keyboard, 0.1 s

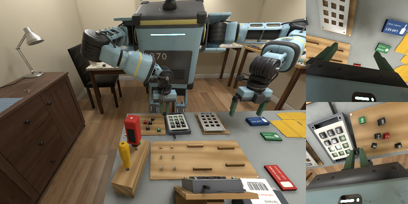R 48 444 602, 1 100 0, -100 1 -2, 16. L 400 382 495, -1 100 -1, 100 1 0, 110. Base. Camera 510, -1 53 85, 100 3 0

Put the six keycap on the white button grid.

R> d10 f3 s10 q1 x3
